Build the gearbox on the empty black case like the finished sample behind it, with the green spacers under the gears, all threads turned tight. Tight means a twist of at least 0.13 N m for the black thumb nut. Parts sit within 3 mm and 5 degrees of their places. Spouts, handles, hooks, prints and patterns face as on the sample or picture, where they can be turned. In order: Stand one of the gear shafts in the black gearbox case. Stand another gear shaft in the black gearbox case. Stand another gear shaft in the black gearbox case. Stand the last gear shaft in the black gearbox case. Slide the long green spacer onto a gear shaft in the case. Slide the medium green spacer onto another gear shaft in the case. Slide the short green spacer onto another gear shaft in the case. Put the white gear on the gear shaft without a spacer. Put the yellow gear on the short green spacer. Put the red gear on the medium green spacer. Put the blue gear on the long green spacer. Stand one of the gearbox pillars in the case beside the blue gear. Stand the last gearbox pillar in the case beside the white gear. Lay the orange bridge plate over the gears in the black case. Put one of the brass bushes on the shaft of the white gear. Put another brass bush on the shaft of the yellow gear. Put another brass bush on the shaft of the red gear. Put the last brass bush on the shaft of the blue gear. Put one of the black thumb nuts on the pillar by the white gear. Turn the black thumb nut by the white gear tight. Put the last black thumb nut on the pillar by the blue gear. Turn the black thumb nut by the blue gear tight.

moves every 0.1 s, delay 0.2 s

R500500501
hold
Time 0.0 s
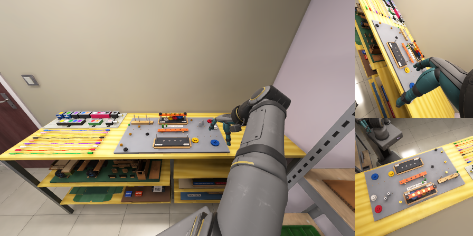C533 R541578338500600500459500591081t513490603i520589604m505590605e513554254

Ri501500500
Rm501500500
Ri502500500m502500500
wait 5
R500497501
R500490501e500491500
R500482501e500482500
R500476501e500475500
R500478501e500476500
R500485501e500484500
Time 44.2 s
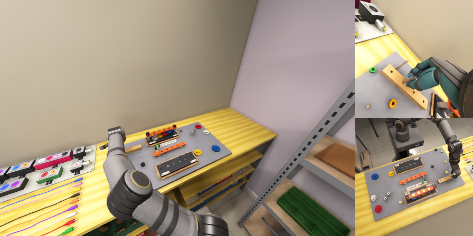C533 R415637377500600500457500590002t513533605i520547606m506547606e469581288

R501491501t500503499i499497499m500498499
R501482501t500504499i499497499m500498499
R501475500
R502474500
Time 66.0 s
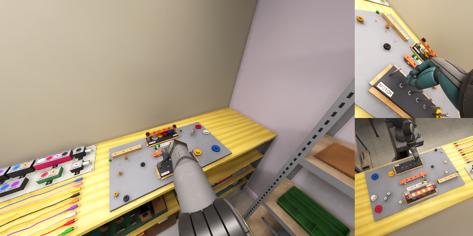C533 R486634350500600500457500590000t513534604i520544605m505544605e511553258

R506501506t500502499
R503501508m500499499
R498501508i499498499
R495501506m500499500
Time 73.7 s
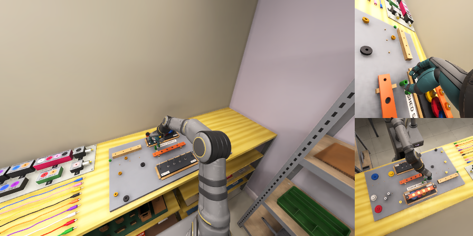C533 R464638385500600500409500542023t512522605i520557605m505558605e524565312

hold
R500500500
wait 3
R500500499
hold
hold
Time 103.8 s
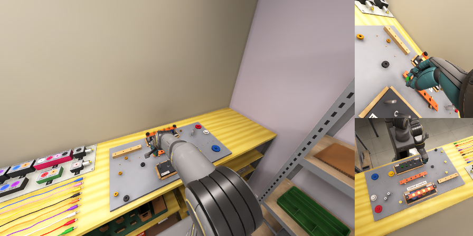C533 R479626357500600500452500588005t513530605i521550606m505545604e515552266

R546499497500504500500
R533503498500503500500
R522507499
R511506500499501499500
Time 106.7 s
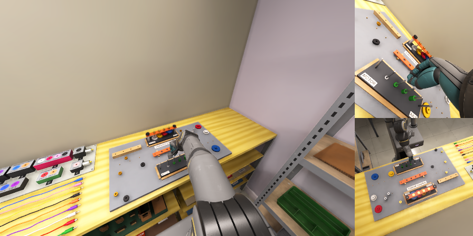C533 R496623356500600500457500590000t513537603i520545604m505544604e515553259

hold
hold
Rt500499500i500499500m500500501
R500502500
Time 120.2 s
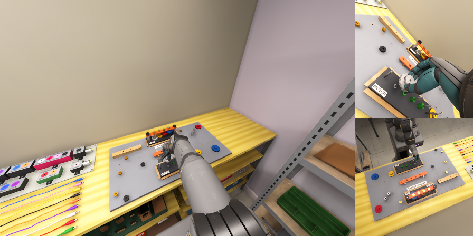C533 R487627352500600500458500591019t513522605i520554606m505553606e515553258

R501469500
R501474501
R500484501
R500492501
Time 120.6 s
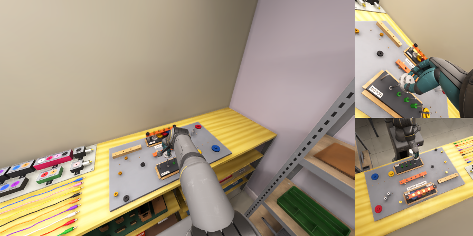C533 R487616352500600500458500591019t513522605i520554606m505553606e514554254

hold
hold
hold
R500508501
R500517501
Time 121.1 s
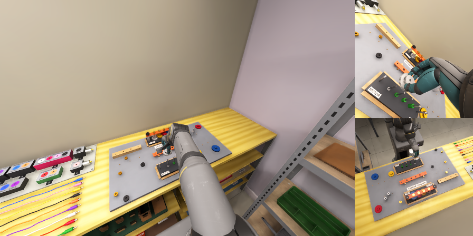C533 R487615352500600500458500591019t513522605i520554606m505553606e514554254

R500525501
R500528501
R500525501
R500519501
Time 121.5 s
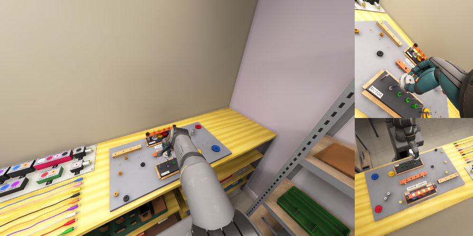C533 R487623352500600500458500591019t513522605i520554606m505553606e515553256

R500513501
R500509500
R500507501
R500506501
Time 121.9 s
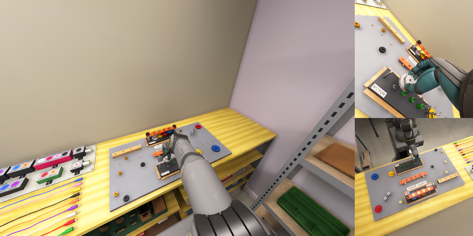C533 R487627352500600500458500591019t513522605i520554606m505553606e515553258

R500506501
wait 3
R501498500
R501489500e495502493
R501478501e494503489
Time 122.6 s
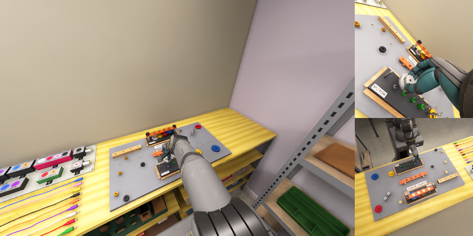C533 R487627353500600500458500591019t513522605i520554606m505553605e515553259

R500469501
R500469501
R500473501
R501483501
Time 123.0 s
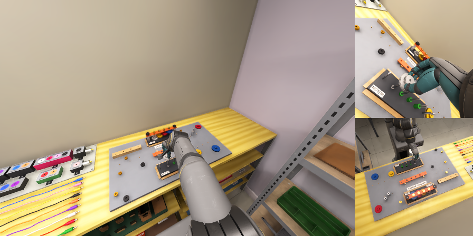C533 R487620352500600500458500591019t513522605i520554606m505553606e514554255

hold
hold
hold
R500508501
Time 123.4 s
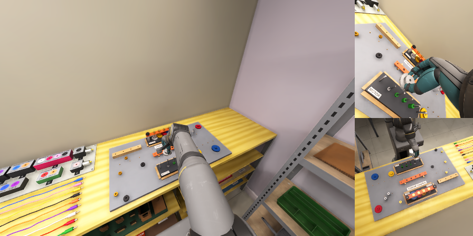C533 R487615352500600500458500591019t513522605i520554606m505553606e513554254

R500517501
R500525500
R500527500
R500524500
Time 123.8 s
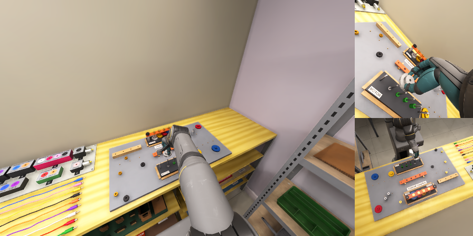C533 R487619352500600500458500591019t513522605i520554606m505553606e514554255

R500519501
R500513501
R500510501
R500508501
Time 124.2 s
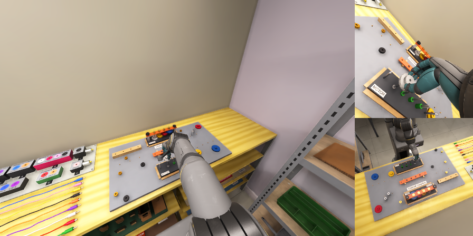C533 R487627352500600500458500591019t513522605i520554606m505553606e515553258

R500507501
hold
hold
hold
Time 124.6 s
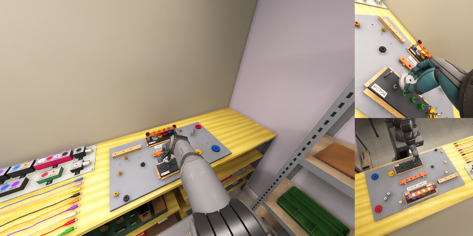C533 R487628353500600500458500591019t513522605i520554606m505552605e515553259

R500502500
R500498499i499496498m500495498
R500497499
hold
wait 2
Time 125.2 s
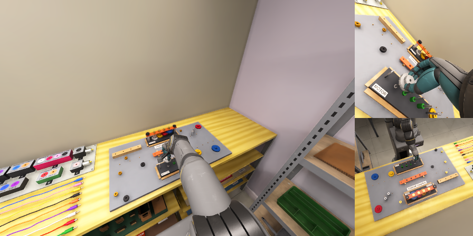C533 R487627352500600500458500591019t513522605i520553605m505553605e515553257

hold
R500502501
R500504501
R500506501
R501506501
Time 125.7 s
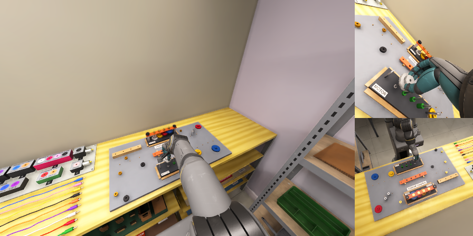C533 R487627352500600500458500591019t513522605i520553605m505553605e515553258

hold
hold
hold
hold
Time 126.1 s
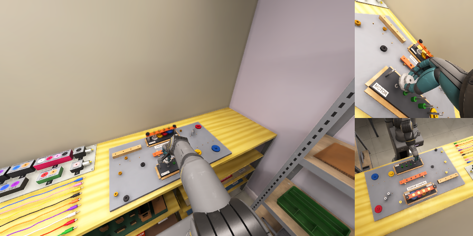C533 R487629352500600500458500591019t513522605i520553605m505553605e515553258

R500509501
R500519501
R500529502
R500532502
R500528502
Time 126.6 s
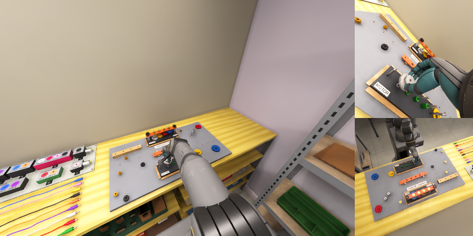C533 R487634352500600500458500591019t513522605i520553605m505553605e516552261

R500521501
R501512501
hold
hold
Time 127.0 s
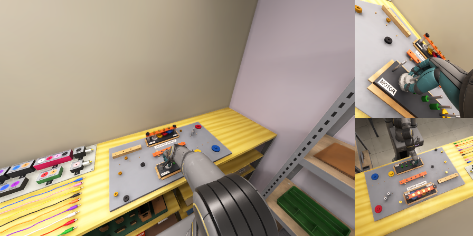C533 R487642352500600500458500591019t513522605i520553605m505553605e517551267

R500500501
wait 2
Rt500508498i500498499m500496498
Rt500503500i500499500m500499500
Rt500499500i500501500m500501500
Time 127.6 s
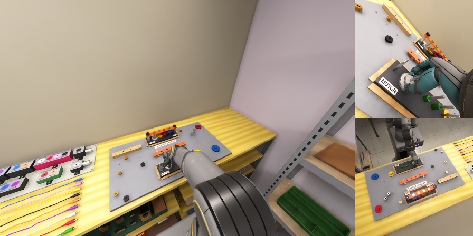C533 R487642352500600500458500591019t513522605i520553605m505552605e517551268

Rt500499500i500501500m500501500
Rt500498500i500502500m500502500
Rt500498500i500503500m500503500
Rt500495500i500506500m500507500
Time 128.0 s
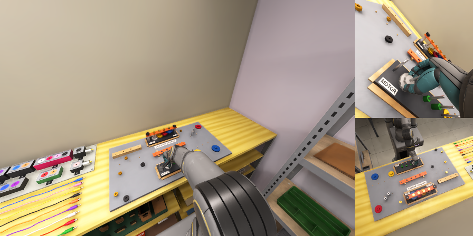C533 R487642352500600500458500591023t513520605i520555605m505554606e518551268

Rt500494499i500507500m500509499
Rt500496500m500507500
Rt500499500
Ri500502500
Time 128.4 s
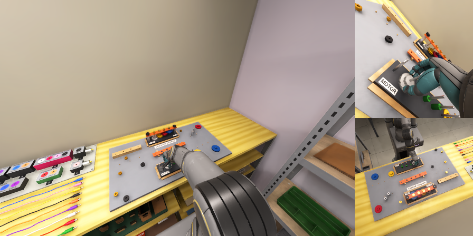C533 R487642352500600500458500591037t513514605i520562605m505563605e518551268

hold
R500498501
R501489501
R503478502
R508468505
R513464508
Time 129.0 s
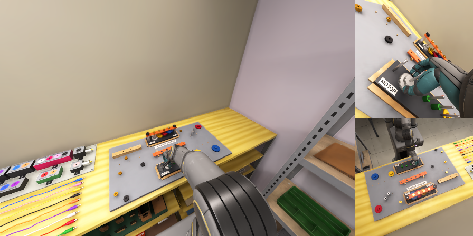C533 R487641352500600500458500591037t513515605i520564605m505564606e517551265

R517466510
R521473513
R530483519
R542492525500499500500
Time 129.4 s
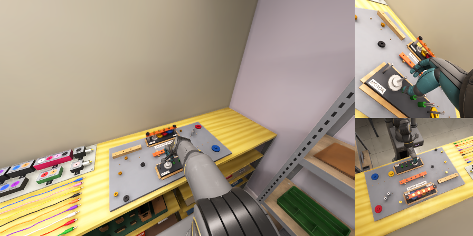C533 R491629355500600500458500591037t513515605i520564605m505564606e517552261

R552498531
R557500534
R558501535
R556502533
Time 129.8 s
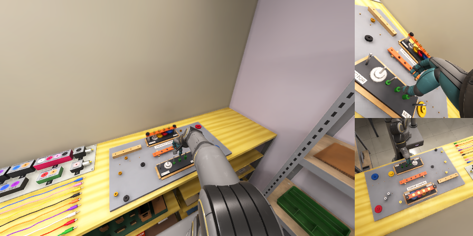C533 R508626364499600500457500590037t513515605i520564605m505564606e520551269

R547507527
R536514521
R526522516
R521528513
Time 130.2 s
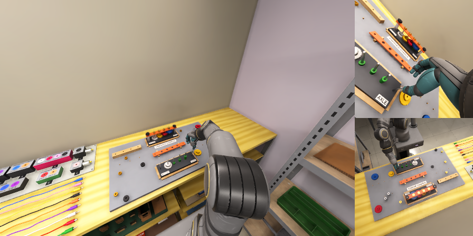C533 R525628374500600500457500590037t513515605i520564605m505564606e524552281

R517529510
R513525508
R508516505
hold
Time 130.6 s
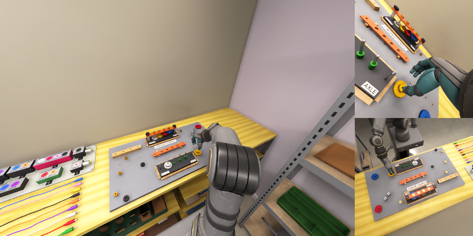C533 R531636377500600500457500590037t513515605i520564605m505564606e527553289

hold
hold
hold
hold
R499500500
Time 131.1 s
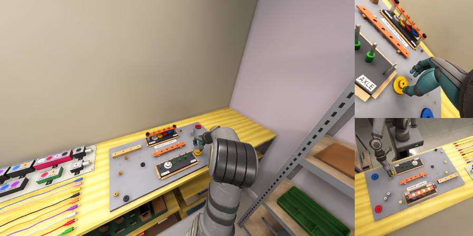C533 R532639378500600500457500590037t513515605i520564605m505564606e528554290

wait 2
R501508499
R502516498
R502521498e508503507
R501520499
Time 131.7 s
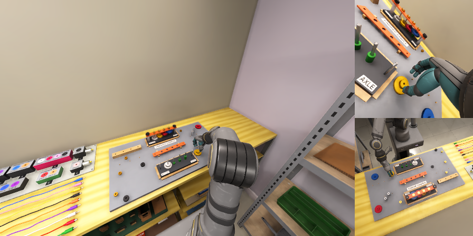C533 R532641378500600500457500590037t513515605i520564605m505564606e528554291

R500514500
hold
hold
R500500500
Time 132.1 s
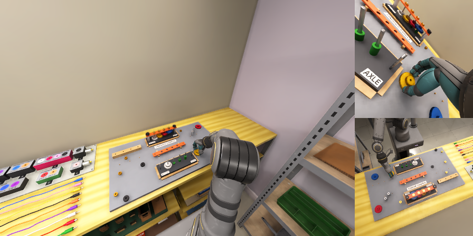C533 R533647377500600500457500590037t513515605i520564605m505564606e530555293

hold
Rt500504500i500498501m500497500
Rt500506500i500496501m500494500
Rt500506500i500495500
Rt500501500i500493500m500499500
Ri500493499
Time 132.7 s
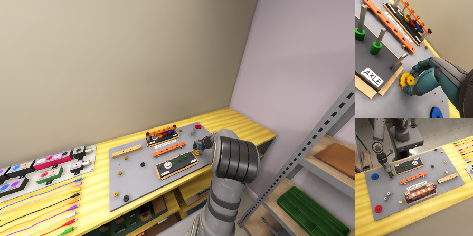C533 R533647377500600500457500590030t513518605i520560606m505561606e530555293

Ri500494500
Ri500494500
Ri500495500
Ri500494500
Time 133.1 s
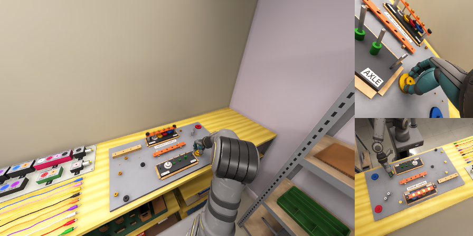C533 R533647377500600500457500590025t513519605i520553606m505560606e530555293

Ri500494500
Ri499494500
Rt500506499i499499499m500497499
Rt501511498i499499499m500495499
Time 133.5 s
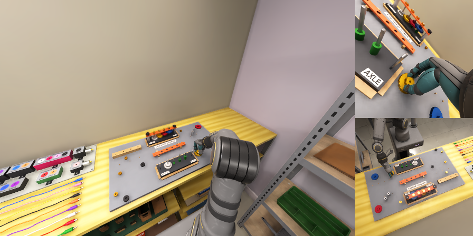C533 R533647377500600500457500590024t513518605i521548606m505561606e530555293

Rt501514497i499498498m500495498
R500498501t501507498m500498499
R499490500t501505499i499495498
R498478500t500499500i500499500
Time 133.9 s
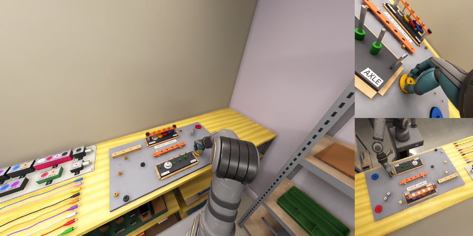C533 R533647377500600500457500590013t513526603i520547605m505556604e530555293

R495463497t500499501
R492454495t500501500i500500501m500499500
R489453493t500499501i500500501m500500501
R486459492t500503501i500496500m500497501
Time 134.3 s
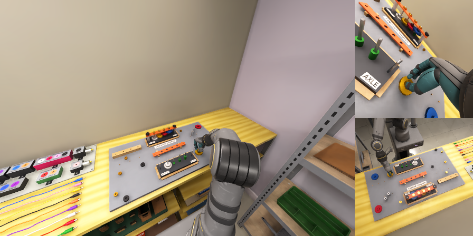C533 R532639377500600500457500590013t513526604i520546605m505556604e527553287

R480472489m500497501
R473483484t500504500m500496500
R471492483t500505500m500495500
R479497488t500505500m500495500
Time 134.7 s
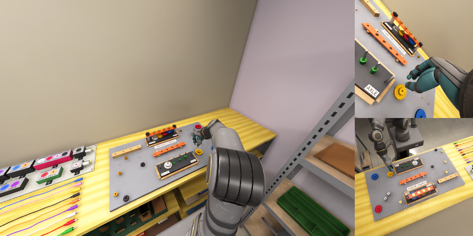C533 R526626374500600500457500590008t513528605i520542605m505554605e523551279

Rt500505500m500495500
Rt500505500m500495500
Rt500505500m500495500
R501499501t500496500i501508501m500502500
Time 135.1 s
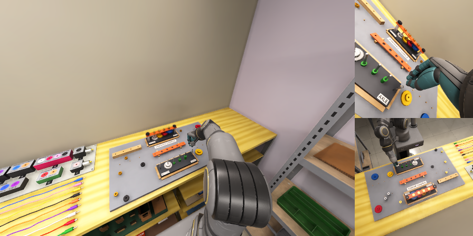C533 R520624370500600500457500590000t513533605i520542605m505548605e522551275

R502495502t500489500i501513501m500510500
R505493503t500484499i501517500m500515500
R510498506t500485500i500515500m500514500
R515509510
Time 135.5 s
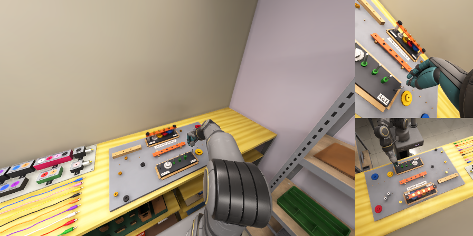C533 R520623370500600500457500590015t513526605i521553606m505554605e522551275

R522521514t500495500
R526529517
R527533517
R524532515
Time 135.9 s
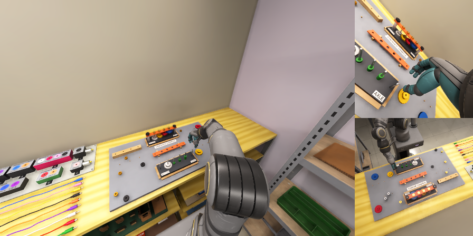C533 R525627373500600500457500590034t513517605i520563606m505562605e524552281

R518526511
R512520507
hold
R502505502
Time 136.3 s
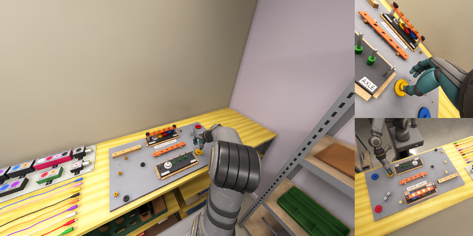C533 R534638378500600500457500590034t513516605i520563606m505563605e528554290

hold
hold
R501507501
R502515501
